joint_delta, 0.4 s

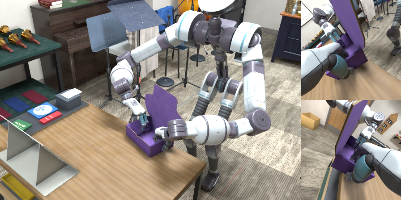R joints 63 48 -46 107 85 -59 -38, 652 -122 838, 5 16 -99, 26 95 17, 44, tips 22 29 152, 30 93 154, 6 95 154. L joints 74 30 -47 83 92 -88 -71, 710 82 828, -3 -8 -100, 34 94 -8, 3, tips 22 -49 151, 30 -73 153, 6 -72 152. Torso joints 446. Base. Camera 1692 750 1841, -68 -52 -52, -62 78 2

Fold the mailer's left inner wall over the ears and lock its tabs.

R513495490495485480515494t500503500i500496500m500498500 L499498498495497501497497t501480492i500514495m500506498 B500500500
